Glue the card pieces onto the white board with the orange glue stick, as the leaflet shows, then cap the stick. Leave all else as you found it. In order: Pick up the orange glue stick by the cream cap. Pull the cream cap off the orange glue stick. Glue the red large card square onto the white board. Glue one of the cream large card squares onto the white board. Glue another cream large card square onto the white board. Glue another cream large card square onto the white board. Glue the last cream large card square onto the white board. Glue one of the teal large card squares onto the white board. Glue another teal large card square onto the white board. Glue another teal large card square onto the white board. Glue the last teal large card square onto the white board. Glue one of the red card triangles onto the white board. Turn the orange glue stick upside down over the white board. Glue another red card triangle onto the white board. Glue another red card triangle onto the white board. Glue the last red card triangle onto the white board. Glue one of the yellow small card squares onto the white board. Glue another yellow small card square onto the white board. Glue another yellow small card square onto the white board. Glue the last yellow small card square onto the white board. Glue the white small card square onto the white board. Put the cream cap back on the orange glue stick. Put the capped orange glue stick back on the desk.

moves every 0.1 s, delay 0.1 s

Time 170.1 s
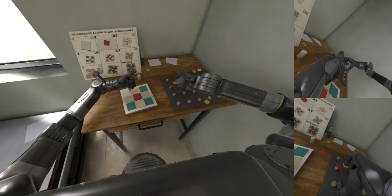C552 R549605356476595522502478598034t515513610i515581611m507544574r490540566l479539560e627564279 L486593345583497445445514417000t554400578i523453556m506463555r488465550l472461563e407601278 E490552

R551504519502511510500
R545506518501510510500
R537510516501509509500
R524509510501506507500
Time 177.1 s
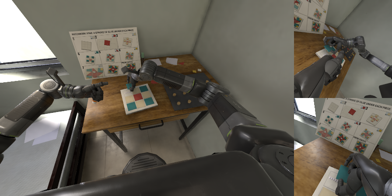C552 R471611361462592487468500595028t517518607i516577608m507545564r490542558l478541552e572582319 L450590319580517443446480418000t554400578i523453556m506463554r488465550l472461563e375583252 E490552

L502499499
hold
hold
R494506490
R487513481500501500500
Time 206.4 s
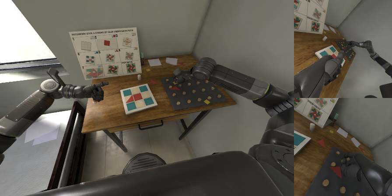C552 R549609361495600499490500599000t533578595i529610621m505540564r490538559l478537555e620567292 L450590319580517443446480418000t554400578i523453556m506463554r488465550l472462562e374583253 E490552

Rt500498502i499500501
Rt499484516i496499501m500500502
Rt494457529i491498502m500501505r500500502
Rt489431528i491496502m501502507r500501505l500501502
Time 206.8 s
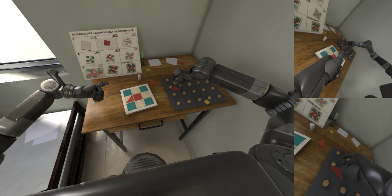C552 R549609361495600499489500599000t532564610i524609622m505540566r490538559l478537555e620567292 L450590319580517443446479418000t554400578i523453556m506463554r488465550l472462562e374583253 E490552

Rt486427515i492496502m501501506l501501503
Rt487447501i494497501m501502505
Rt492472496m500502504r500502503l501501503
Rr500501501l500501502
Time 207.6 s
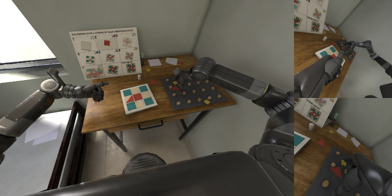C552 R549609363494600499493500600061t515496624i515601625m506543574r490540566l479539559e618568294 L450590319580517443446480418000t554400578i523453556m506463554r488465550l472462562e374583253 E490552

R497505512500510500500t500509498i500488498
R498505507501507500500t500510492i500490493e493501508
R499503502501504499500t500513484i500490489e497499504
Rt501511484i501489484
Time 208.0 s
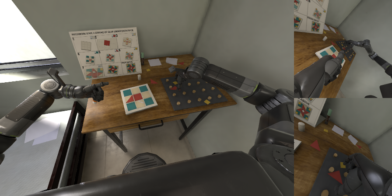C552 R548611366495600500503500600043t515507620i515586622m506543574r490540566l479539559e616570296 L451590319580517443446479418000t554400578i523453556m506463554r488465550l472462562e374583253 E490552

R500498498500500500500t501509489i501490488
R500499499t499501499i500499499m500500499
Rt500506498i500497498m500500497r500500497l500500498
Rt500502499m500500499r499500500l501500500
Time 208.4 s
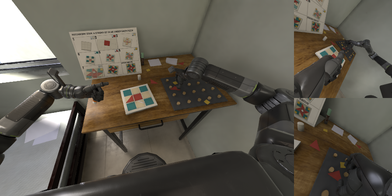C552 R548611366495600500503500600029t516517608i515578611m506544573r490540566l479539559e615569297 L450590319580517443446479418000t554400578i523453556m506463554r488465550l472462562e374583253 E490552

Ri501498496m500500501r500500501
Ri500499499l500500501
R500505499
R500517499
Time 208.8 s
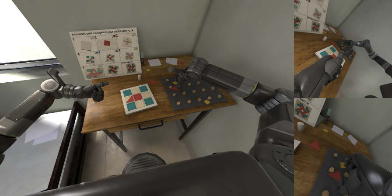C552 R548612367495600500503500600025t516519606i516575607m506543574r490540566l479539559e615570297 L450590319580517443446480418000t554400578i523453556m506463554r488465550l472462562e374583253 E490552

R500524499
R500522499
R500514499500501500500
R500508499
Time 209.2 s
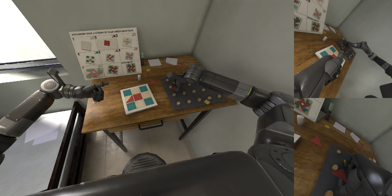C552 R548620367495600500504500600025t516519606i516574608m506544574r490540566l478539559e615573296 L451590319580517443446479418000t554400578i523453556m506463554r488465550l472462562e374583253 E490552

R500503499
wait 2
Rt500502500i500498500
Rt501504500i501495500
hold
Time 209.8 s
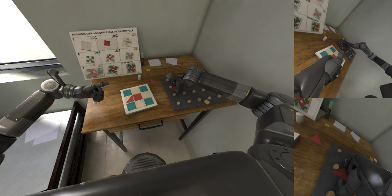C552 R548621367495600500504500600024t516520606i516574607m506544574r490540566l478539559e615573296 L451590319580517443446480418000t554400578i523453556m506463554r488465550l472462562e374583253 E490552

Ri501495500
Rt500503500i500496501
Ri500496501
Rt500499500i500499500
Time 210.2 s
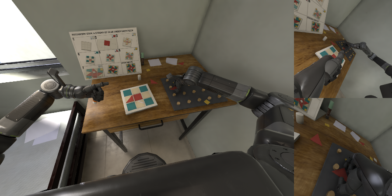C552 R548621367495600500504500600018t517523607i517569608m506544574r490540566l478539559e615573296 L451590319580517443446480418000t554400578i523453556m506463554r488465550l472462562e374583253 E490552

Rt500502498i500497498m500500498r500500498l501500498
Rm500500497r500500497
R500496499t501504499i501496499m500500497l501500497
R500491499m500500497r500500497
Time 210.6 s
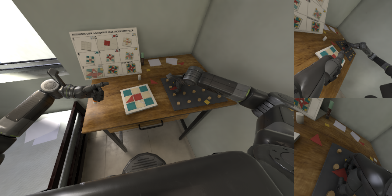C552 R548621367495600500504500600018t517523606i517569607m506544572r490540564l479539558e615573296 L451590319580517443446480418000t554400578i523453556m506463554r488465550l472462562e374583253 E490552

R500485499t500503499i501495499m500500497r500500497l500500497
R500482499m500500497
R500486500m500500497r500500497l500500498
hold
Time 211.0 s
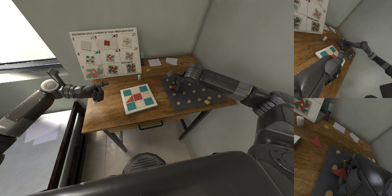C552 R547616367495600500504500600018t517523607i517569608m506544569r491540561l479539555e615572297 L450590319580517443446479418000t554400578i523453556m506463554r488465550l472462562e374583253 E490552

Rm500500497r499501498l500501498
hold
hold
R500490498m500501499r500501499l500501499
R499482497
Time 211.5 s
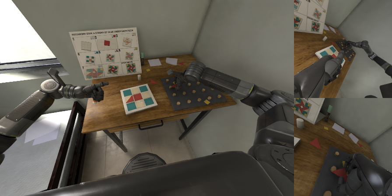C552 R547615367495600500504500600018t517523607i517569608m506544565r490541559l479540553e615571297 L450590319580517443446479418000t554400578i523453556m506463554r488465550l472462562e374583253 E490552

R490478493500503500500
R478480487500506500500r500501499
R463485479500508500500
R454489474500509500500e468507528
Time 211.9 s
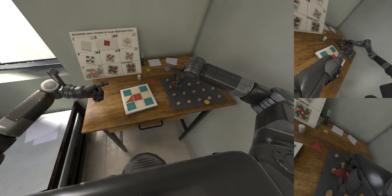C552 R543608364495600500508500600018t517523607i517569608m506545565r490541558l478541552e612571300 L450590319580517443446479418000t554400578i523453556m506463554r488465550l472462562e374583253 E490552

R449495471500509500500e460509531
R449497471500509500500
R449501469500508500500
R449503469500508500500e447501528
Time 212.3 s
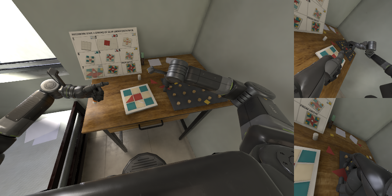C552 R522606352494600501522500598018t517523607i517569608m506545565r490542557l478541552e593576314 L451590319580517443446479418000t554400578i523453556m506463554r488465550l472462562e374583253 E490552

R450507470500509500500e446490527
R453510473500509499500e447483525
R462516478500508500500e454486517
R474520483500507500500e466489511
